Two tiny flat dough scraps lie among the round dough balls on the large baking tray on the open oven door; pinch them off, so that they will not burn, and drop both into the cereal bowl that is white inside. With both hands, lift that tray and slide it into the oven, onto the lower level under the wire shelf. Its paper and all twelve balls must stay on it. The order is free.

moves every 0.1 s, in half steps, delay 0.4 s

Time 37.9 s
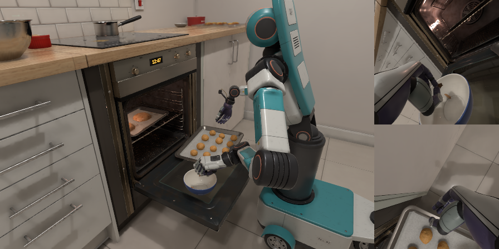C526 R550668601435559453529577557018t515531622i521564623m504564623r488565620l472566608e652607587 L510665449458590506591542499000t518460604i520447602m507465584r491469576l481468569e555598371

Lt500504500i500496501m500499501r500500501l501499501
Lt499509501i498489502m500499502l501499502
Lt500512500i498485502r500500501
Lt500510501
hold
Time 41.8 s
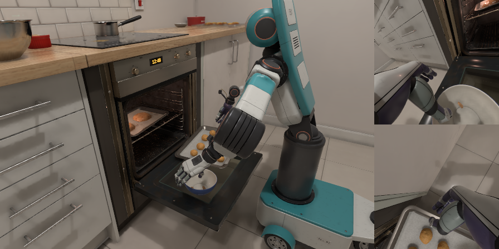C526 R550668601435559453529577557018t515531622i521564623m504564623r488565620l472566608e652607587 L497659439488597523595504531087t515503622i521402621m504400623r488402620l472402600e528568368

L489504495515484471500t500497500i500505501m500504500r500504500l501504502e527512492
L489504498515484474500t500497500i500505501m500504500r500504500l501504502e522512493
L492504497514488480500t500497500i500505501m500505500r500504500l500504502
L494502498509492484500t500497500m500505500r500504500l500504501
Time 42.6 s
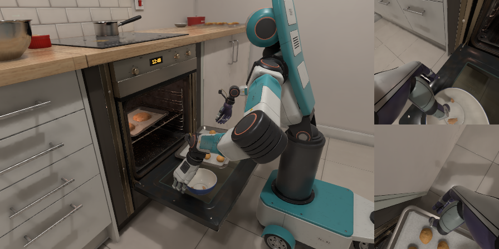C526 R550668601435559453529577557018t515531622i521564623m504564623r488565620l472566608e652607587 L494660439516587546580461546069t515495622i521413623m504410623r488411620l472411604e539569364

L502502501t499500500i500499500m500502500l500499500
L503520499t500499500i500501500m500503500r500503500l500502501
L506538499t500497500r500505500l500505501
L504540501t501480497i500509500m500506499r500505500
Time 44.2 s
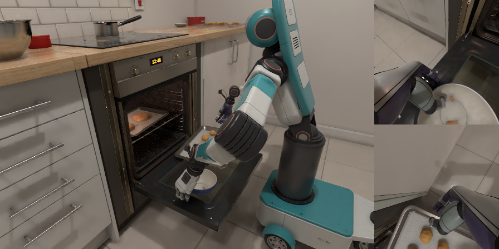C526 R550668601435559453529577557018t515531622i521564623m504564623r488565620l472566608e652607587 L496673439518586547578458547035t516476620i521426623m504425622r488422620l472420607e529570368

Lt500495500i500506500m500505500r500506500l500505500
Lt500495500i500506500r500506500l500506500
Lt500496500i500507500m500505500r500506500l500507500
Lt500495500i500507499m500505500r500506500l500507500
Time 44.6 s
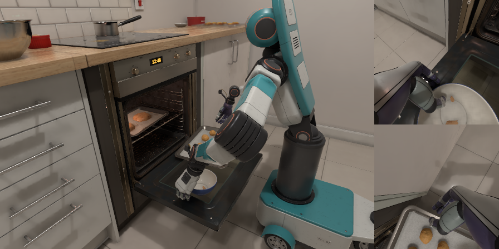C526 R550668601435559453529577557018t515531622i521564623m504564623r488565620l472566608e652607587 L496673439518586547578458547033t515477622i521429623m504428623r488428620l472424608e529570368

Lt500495500i500506499m500505500r500506500l501506500
Lt500495500i500505499m500505500r500506500l501504500
Lt500495500i500505499m500505500r500506500l500504500
Lt500495500i500501500m500505500r500506500l500503500
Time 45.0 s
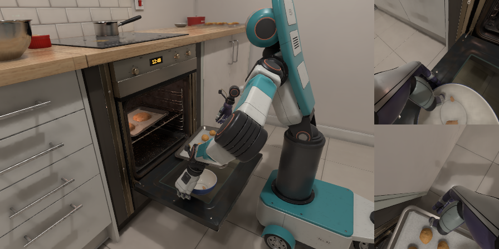C526 R550668601435559453529577557018t515531622i521564623m504564623r488565620l472566608e652607587 L496673439518586547578458547021t515472622i521436623m504434623r488436620l472432608e529570368

Lt500495500m500505500r500506500l500504500
Lt500499500i500499500m500505500l500503500
Lt501492497i500504499m500502499r500502500l500505500
Lt503476489i499513496m500506497l500505499
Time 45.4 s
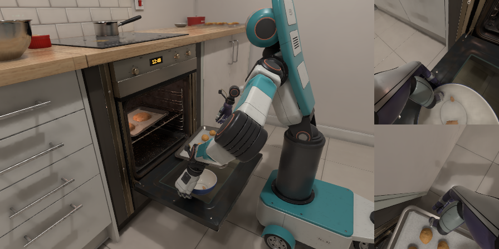C526 R550668601435559453529577557018t515531622i521564623m504564623r488565620l472566608e652607587 L496673439518586547578458547009t515466622i521442622m504441623r488443620l472438608e529570368

Lt505463478i499521492m500510494
Lt506461474i499523490m500513493r500503498
Lt507461474i500523490m501513493r501508497
Lt507462475i502524490r501508496l500501500
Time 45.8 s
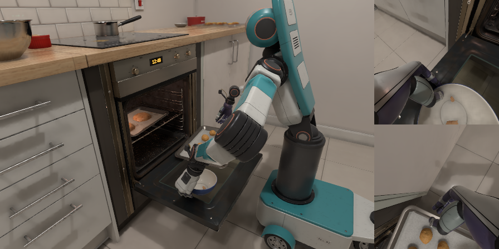C526 R550668601435559453529577557018t515531622i521564623m504564623r488565620l472566608e652607587 L496673439518586547578458547006t515464622i521442622m504443623r488447620l472443607e529570368

Lr501507497
Lm501513493
L502496501
L504482498
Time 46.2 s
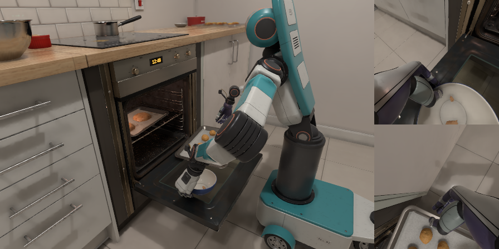C526 R550668601435559453529577557018t515531622i521564623m504564623r488565620l472566608e652607587 L496673439518586547578458547003t515461621i520443622m503444623r488448620l472446607e530570368

L506466492
L518472471
L530486450t506461474r500503499
L537492436e615504470
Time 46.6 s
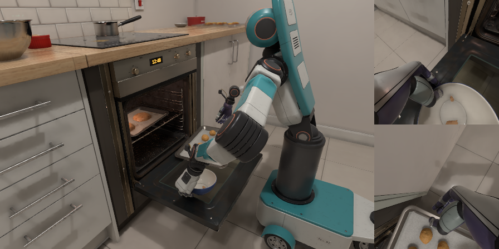C526 R550668601435559453529577557018t515531622i521564623m504564623r488565620l472566608e652607587 L496672439518586547578458547003t516461621i520443622m505444623r488449619l472447607e530570368

L539494430e631508478
L540496431e620502488
L535500439e597498496
L526506455e569504501
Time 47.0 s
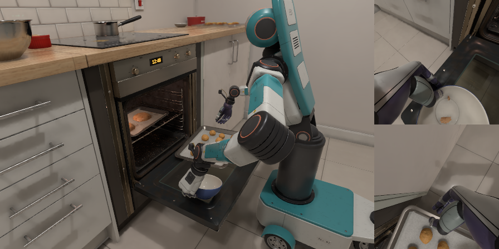C526 R550668601435559453529577557018t515531622i521564623m504564623r488565620l472566608e652607587 L500668431518586547578458547003t515462622i520444621m505445622r487450619l472447607e543569363

L516516472e543514505
L508522488e518520505
L503526495
L501516498
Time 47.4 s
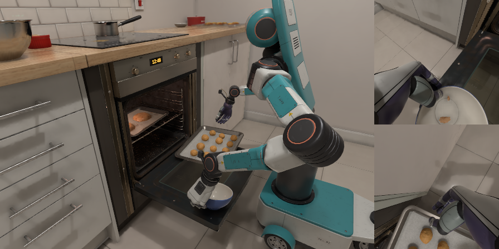C526 R550668601435559453529577557018t515531622i521564623m504564623r488565620l472566608e652607587 L508668417518586547578458547003t514462622i520444621m505445622r487450619l472447607e569570360

hold
hold
hold
L502502501t503479490i500512496m500507497r501502499
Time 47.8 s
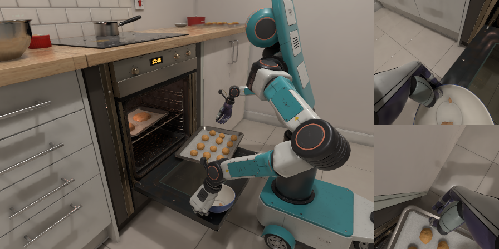C526 R550668601435559453529577557018t515531622i521564623m504564623r488565620l472566608e652607587 L510672414518586547578458547002t515461621i520444621m505444622r487449619l472447607e574574361

Lt499500500i500501500m500499500r500500499
Lt500501500i500499500r500499500l500499500
hold
Lt501500499i500499500m500500499l500498500
Li500499500m500499499r500500499
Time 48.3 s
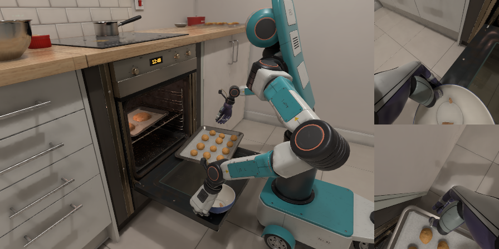C526 R550668601435559453529577557018t515531622i521564623m504564623r488565620l472566608e652607587 L510673414518586548578458547003t515462621i521444621m505443623r487448620l472447607e574574361

Lt500503500i499496501m500496500r500497499l500495501
Lt500506500i500493501m500493500r501490499l500491501
Lt500505500i500493501m499494500
Lt500502500i501498500m499498500r501492500l500493500
Lt500502500i500499500m499498500r500495500l500495500
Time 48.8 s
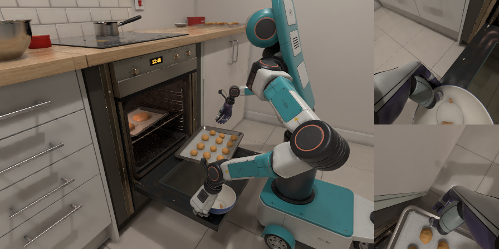C526 R550668601435559453529577557018t515531622i521564623m504564623r488565620l472566608e652607587 L510673414518586547578458547009t515465621i521441622m505441622r486446620l472445607e574574361

Lt500503501i500498500r500496500l500494500
hold
hold
L498488499m500499500r500499500
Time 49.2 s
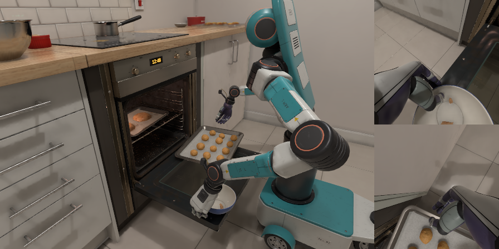C526 R550668601435559453529577557018t515531622i521564623m504564623r488565620l472566608e652607587 L510673415518586547578458547020t515469621i521435623m505435623r487436619l472436608e574574361

L495468497
L490454500e514484497
L484450509501498498500e523502501
L475454526505492496500t501499500i500501500m500501500r500501500l500501500e501514503
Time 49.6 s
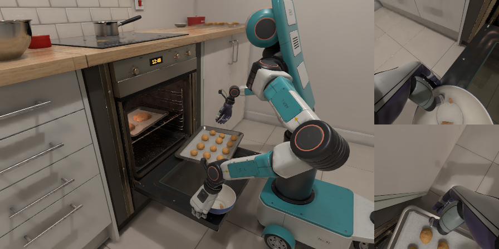C526 R550668601435559453529577557018t515531622i521564623m504564623r488565620l472566608e652607587 L510673414518586547578458547024t514472622i521433623m504433623r487433619l472430608e574574361

L462462552509486494500
L459472574510482492500t501498499i500502500m500499500r500502500l500502500
L467484587513480492500m500501500
L475496592513480492500i500502500m499500500
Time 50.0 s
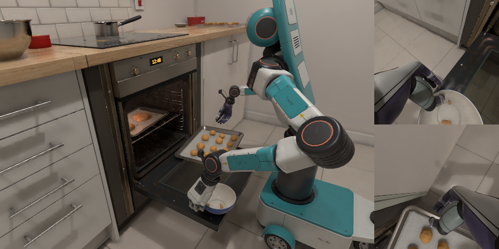C526 R550668601435559453529577557018t515531622i521564623m504564623r488565620l472566608e652607587 L507663416518586548576457548025t514472622i521433623m504432623r487432619l472430608e577572361

L479504595513480492500t500495499i500504499m500502500e428550521
L482506597513480492500t500500501i500501500m500501500l500501500
L486508595511480491500t500499500i500501500r500501500
L490510595514480490500t500494498i500503499m500502499
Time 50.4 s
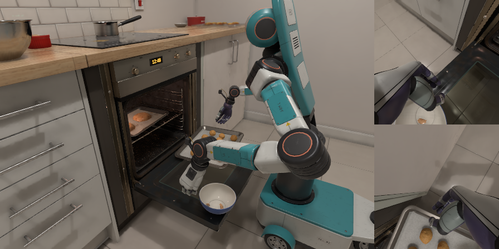C526 R550668601435559453529577557018t515531622i521564623m504564623r488565620l472566608e652607587 L499658433516580558567448554021t515470622i521435623m504433623r487434619l472432608e567581363

L492512596514480490500t499500500i501500500m500499500
L496514597513480492500i500498500m500501500
L499514597513482492500
L505516595513482492500
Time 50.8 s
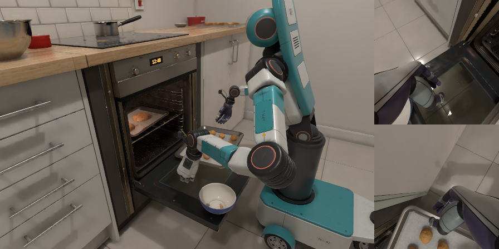C526 R550668601435559453529577557018t515531622i521564623m504564623r488565620l472566608e652607587 L495660454511574567554439558018t515469622i521437623m504434623r487434619l472433608e551593369

L506518597513480492500t500501500
L508516588510482492500
L507512571509486494500e501546562
L504508547507490497500
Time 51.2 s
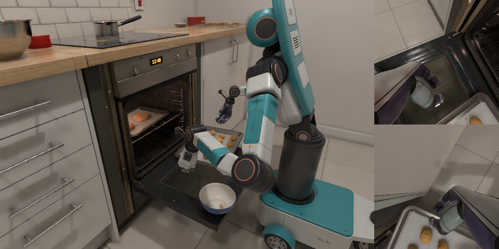C526 R550668601435559453529577557018t515531622i521564623m504564623r488565620l472566608e652607587 L494663476505566575541430559018t515469622i521436623m504435622r487435619l472433608e545611383

L504504519
hold
L501500498
hold
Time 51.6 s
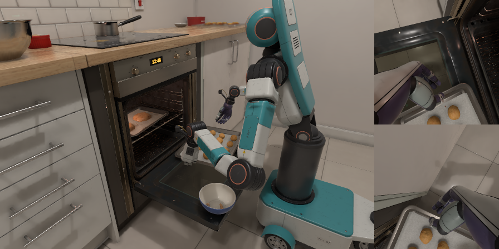C526 R550668601435559453529577557018t515531622i521564623m504564623r488565620l472566608e652607587 L496666494499560580530424558018t514469622i521436623m504435622r487435619l472433608e545625399

R501510498 L502512501
R502530494 L505532503
R501542488 L508546506
R499540487e495524479 L510548507
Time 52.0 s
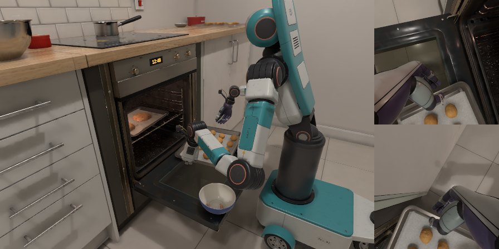C526 R550668601435559453529577557018t515531622i521564623m504564623r488565620l472566608e652607587 L496667495498560580529424558019t514469622i521436623m504435622r487435619l472433608e546627401

R497530486 L509538511
R492514483 L510520517
R489504480 L511506520500500500500
R489500478 L511502522
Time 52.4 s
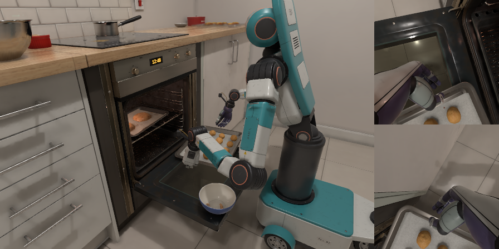C526 R550675600435559453529577557018t515531622i521564623m504564623r488565620l472566608e652610585 L497674496498560580529424557019t514469622i521436623m504435622r487435619l472433608e548628403

R491500484 L509500518
hold
R499498497 L502498501
hold
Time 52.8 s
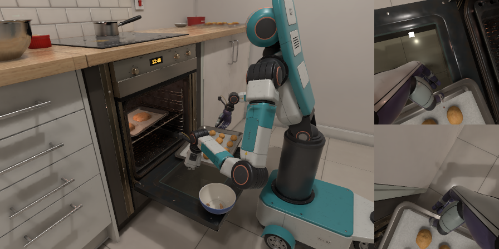C526 R548678596435559453529577557018t515531622i521564623m504564623r488565620l472566608e650613582 L499678500498560580529424557019t514469622i521436623m504435622r487435619l472433608e550630406

hold
Rt500503500i500498499m500497500r500496500l500497500 Lt501497500i500502500m500502500r500502500l501503500
Rt500505500m500495500r500494500l500496500 Lt501496500i500503500m500504500r500504500l501505500
Ri500498500r500494500l500496500 Lt500496500i500501500
Rt500504500i500501500m500501500r500494500l500501500 Lt500496500i500499500m500504500r500504500l500504500
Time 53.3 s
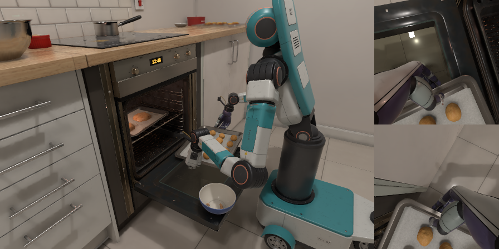C526 R547678594435559453529577557018t515531622i521565623m504564623r488565620l472566608e650614582 L500678502498560580529424558019t514469622i521435623m504435622r487435619l472433608e551631408

Rt500503500r500499500 Lt500497500m500499500r500504500l500505500
Rm500501500 Lt500497500i500499500m500499500r500504500l500499500
Rt500503501r500499499 Lt500497500r500504500l500499500
Rt500503501 Lt500497500r500499500
